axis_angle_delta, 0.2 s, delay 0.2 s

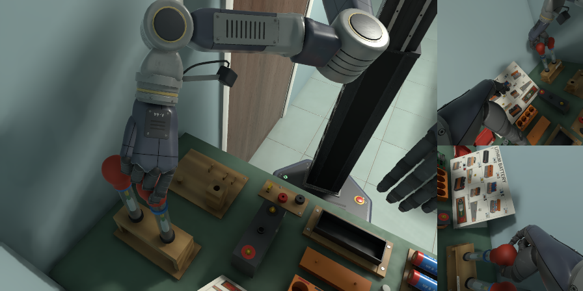R 657 -385 1113, 17 -27 -95, 86 51 1, 28, tips 15 16 124, 16 74 125, 6 45 63, -10 42 56, -22 42 51. L 540 -26 1183, 3 -16 -99, -85 52 -11, 96, tips 15 12 123, 21 -106 124, 4 -106 125, -13 -107 122, -28 -104 102. Base. Camera 871 -189 1524, -61 -23 -76, -37 93 1

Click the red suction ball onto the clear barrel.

right position: -0.1 0.0 -1.1; rotation: -0.56 -0.83 0.00 0.5; gripper: 1.3; thumb: 0.3 3.0 -0.7; index: 0.3 -2.9 -0.9; middle: 0.0 0.0 0.0; ring: 0.0 0.0 0.0; little: 0.0 0.0 0.0
left position: 0.0 0.0 0.0; rotation: -0.06 0.99 0.08 0.1
base: 0.0 0.0 0.0
